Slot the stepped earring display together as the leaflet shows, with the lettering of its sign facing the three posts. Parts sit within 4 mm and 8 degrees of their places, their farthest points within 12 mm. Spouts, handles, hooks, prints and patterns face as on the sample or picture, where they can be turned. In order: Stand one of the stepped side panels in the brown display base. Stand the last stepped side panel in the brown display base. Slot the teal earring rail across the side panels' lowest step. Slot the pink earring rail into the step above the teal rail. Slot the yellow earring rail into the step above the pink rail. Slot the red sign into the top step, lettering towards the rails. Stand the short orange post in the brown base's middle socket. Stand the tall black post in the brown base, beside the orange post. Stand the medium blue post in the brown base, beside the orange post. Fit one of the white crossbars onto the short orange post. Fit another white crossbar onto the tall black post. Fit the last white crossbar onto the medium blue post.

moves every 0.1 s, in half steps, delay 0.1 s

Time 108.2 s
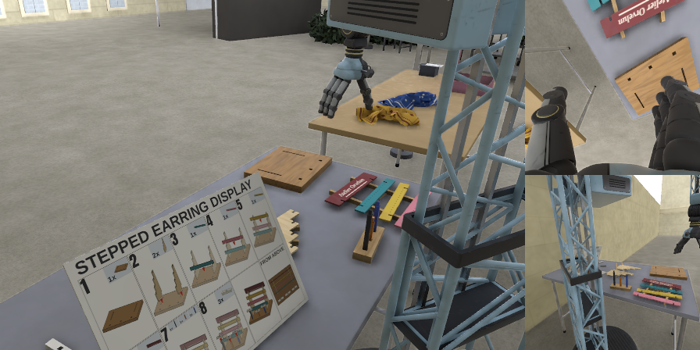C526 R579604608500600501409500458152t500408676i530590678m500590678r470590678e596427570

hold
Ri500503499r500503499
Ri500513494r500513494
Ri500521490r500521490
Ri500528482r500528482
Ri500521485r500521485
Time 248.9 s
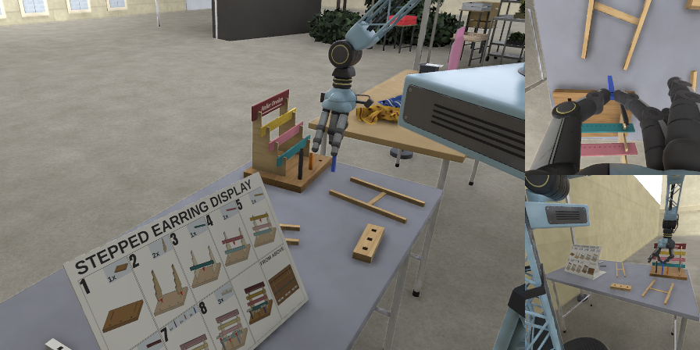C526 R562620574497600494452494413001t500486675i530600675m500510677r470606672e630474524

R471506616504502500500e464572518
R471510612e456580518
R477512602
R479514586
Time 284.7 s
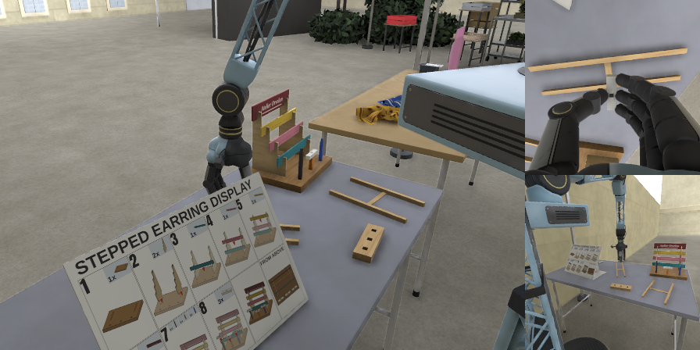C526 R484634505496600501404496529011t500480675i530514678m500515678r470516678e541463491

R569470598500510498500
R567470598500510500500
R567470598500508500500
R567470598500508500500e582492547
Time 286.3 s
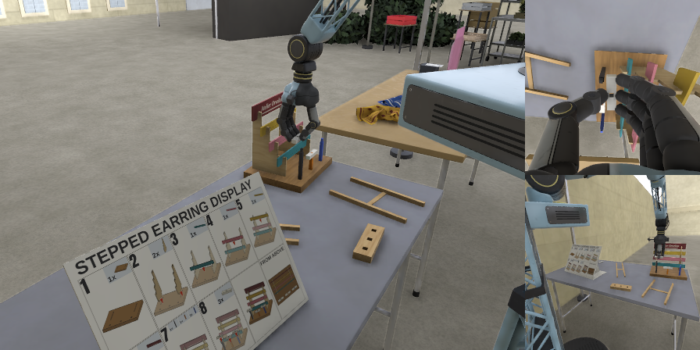C526 R532618575497600502413496549011t500480675i530513678m500515678r470516678e589464518

hold
hold
hold
R500500498
R502502494500502500500
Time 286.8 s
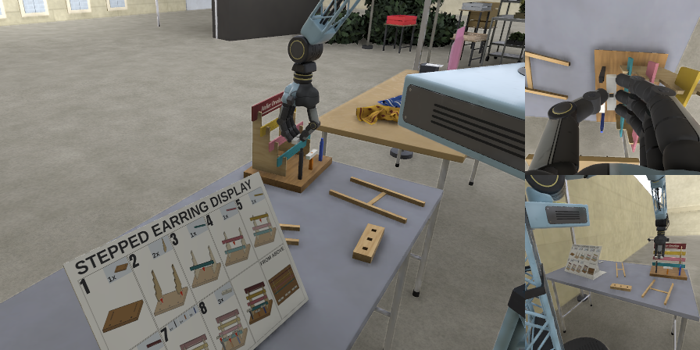C526 R532618575497600502413496549011t500480675i530513678m500515678r470516678e589464517

R504504490
R506504490500502500500
R506504490500502500500
R504504490500502500500
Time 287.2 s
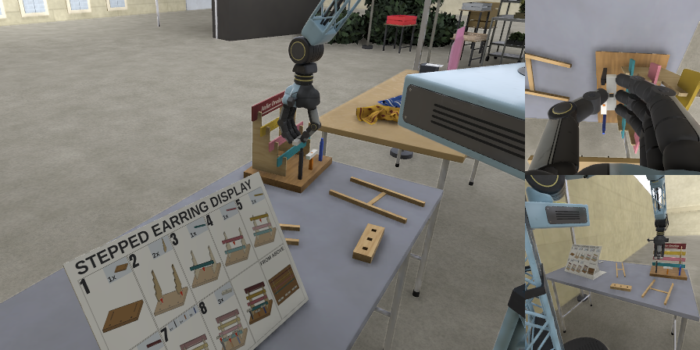C526 R533618574497600503414496550011t500480675i530513678m500515678r470516678e589463517

R504504490500502500500
R504502490500502500500
R506502490500502500500
R506504490500502500500
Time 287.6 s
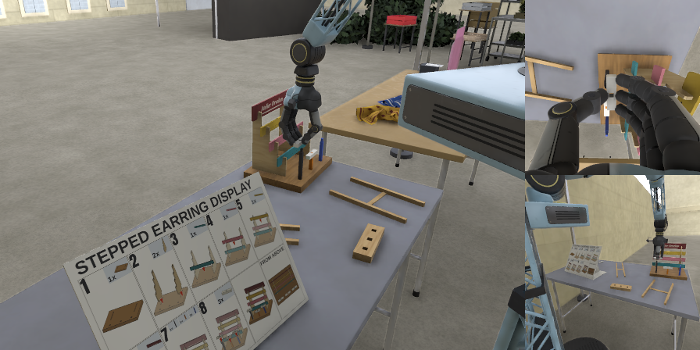C526 R534619571497600503414496551011t500480675i530513678m500515678r470516678e589462517

R504506492500502500500
R502506494
R502508496498502500500
R502508498
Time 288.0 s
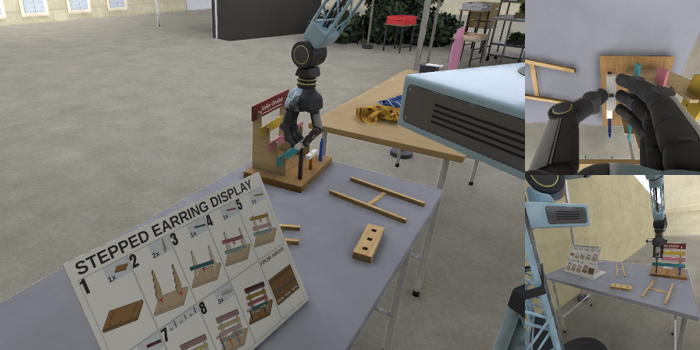C526 R535621570497600503415496552011t500480675i530513678m500515678r470516678e588462517

R502510500
R502510500
R500512500
R500512500e500510504
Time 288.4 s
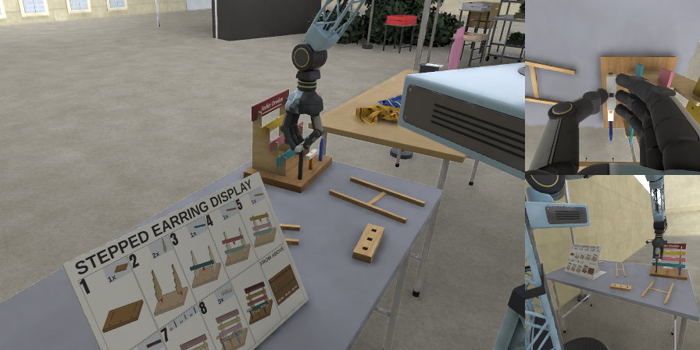C526 R535623570497600502415496553011t500480675i530514678m500515678r470516678e588464517

R500514498e500510504
R502516498e498512504
R502520498e496514504
R502522498e496512502
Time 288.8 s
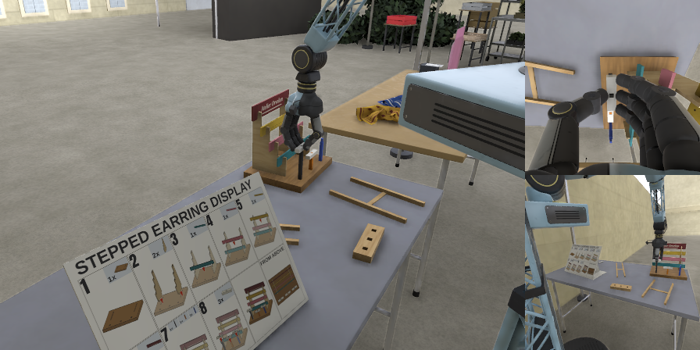C526 R535624570497600502415496553011t500481675i530514678m500515678r470517678e588465518

R502522498e496512502
R500522498e496516504
R500522496e498516504
Re498514504
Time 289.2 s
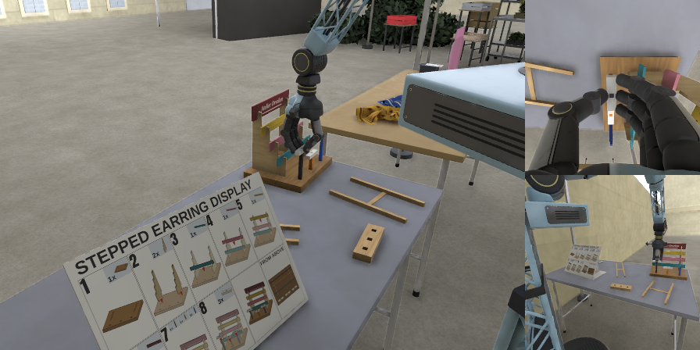C526 R535626570497600502415496553011t500481675i530514678m500515678r470516677e588466518

R500500502
R500500500
hold
hold
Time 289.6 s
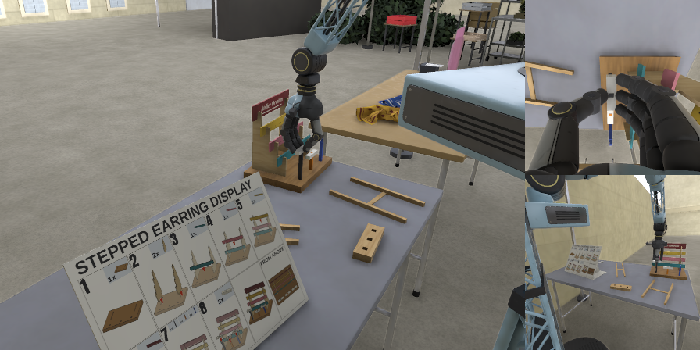C526 R535626570497600502415496553011t500481675i530514678m500515678r470516678e588466518

hold
hold
R502504498t500517493i500490496m500490496r500491497
Rt500507498i500496499m500496499r500497499
Rt500499500i500501500m500501500r500501500
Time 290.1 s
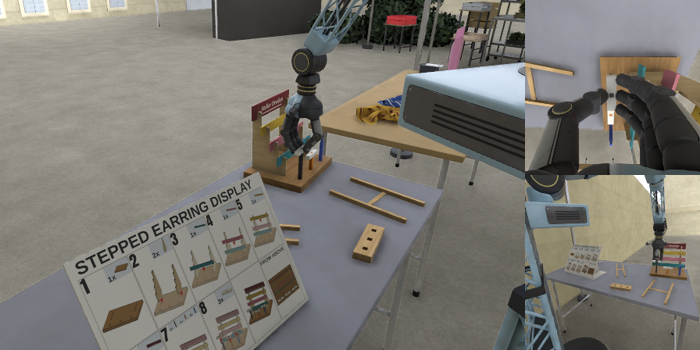C526 R535626570497600502415496553011t500481675i530514678m500515678r470517678e588466518

R500502498
R500500498t500499500i500501500m500501500r500501500
R500498500i500501500m500501500r500501500
R500498500t500498500i500503500m500502500r500503500
Rt500494500i500507500m500507500r500505500
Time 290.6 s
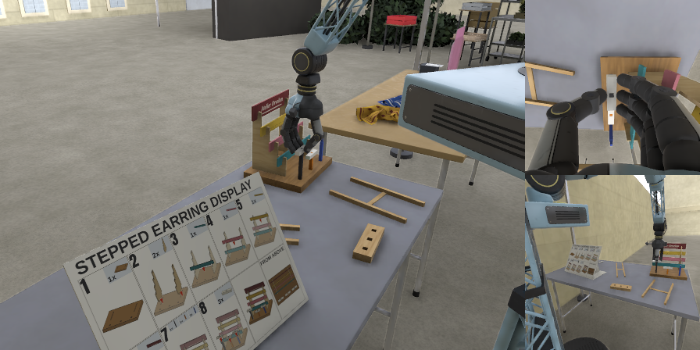C526 R536625569497600502415496553016t500478675i530516678m500518678r470519678e588466518

Rt500492500i500508500
Rt500495500
R500496500t500498500
R500476500t500499500i500503499m500502499r500503500
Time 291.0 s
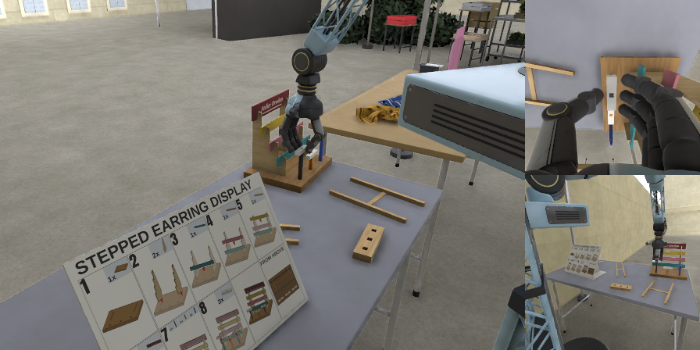C526 R535625569497600502415496553029t500472675i530524679m500524678r470523678e588466518

R494456494502498500500t500500501
R468462468502490500500i500501500m500502500r500502500
R438484436500482498500
R415502421498476498500
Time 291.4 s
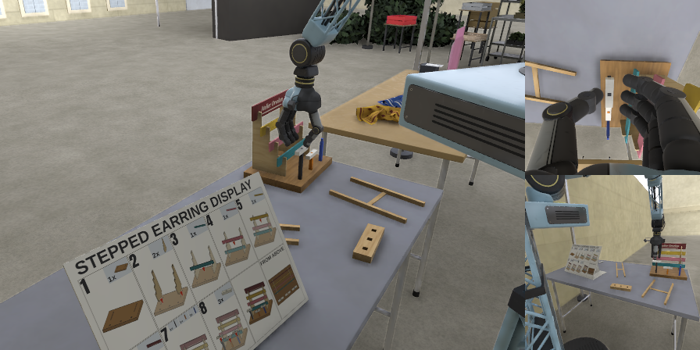C526 R529618563497600503412496547031t500472676i530526678m500525678r470525678e584459514

R409510415500474498500
R411516413500474500500
R411518411500474500500
R411520413500474500500
